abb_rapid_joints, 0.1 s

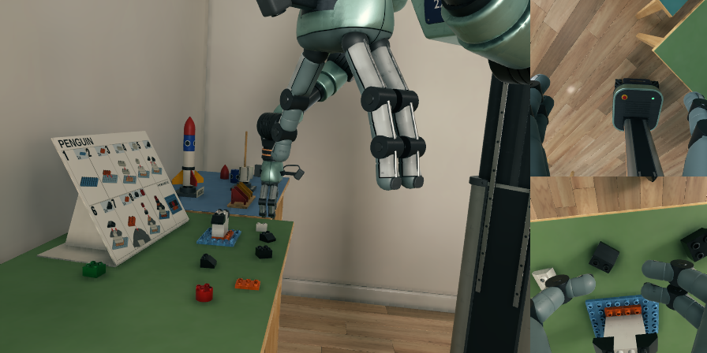R joints -41 52 100 46 -56 -39, 216 -469 75, 0 0 -100, 67 75 0, 40, tips 0 -29 130, 12 28 131, -12 28 130. L joints 39 -6 76 -6 -115 92, 593 189 314, 0 0 -100, 0 -100 0, 126, tips 0 75 145, 12 -74 147, -12 -74 147. Torso joints 863. Base. Camera 837 469 349, -53 -83 -15, -85 53 6
T_ROB_R: MoveAbsJ [-40.6,51.9,100.3,46.2,-56.2,-38.6], vmax, fine, tool0;
T_ROB_R: g_MoveTo 40.0;
T_ROB_R: Set_thumb [0.0,-29.2,129.7];
T_ROB_R: Set_index [11.5,28.0,130.7];
T_ROB_R: Set_middle [-11.5,27.8,130.4];
T_ROB_L: MoveAbsJ [38.9,-6.4,76.0,-5.5,-115.0,91.7], vmax, fine, tool0;
T_ROB_L: g_MoveTo 126.1;
T_ROB_L: Set_thumb [0.0,75.1,145.4];
T_ROB_L: Set_index [11.5,-74.1,146.5];
T_ROB_L: Set_middle [-11.5,-74.1,146.5];
Set_torso [863.4];
Set_base [0.0,0.0,0.0];

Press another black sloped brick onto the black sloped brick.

T_ROB_R: MoveAbsJ [-40.5,51.4,97.3,47.0,-54.2,-19.7], vmax, fine, tool0;
T_ROB_R: Set_index [11.5,27.9,130.8];
T_ROB_R: Set_middle [-11.5,27.9,130.3];
Set_base [0.1,-0.1,0.0];
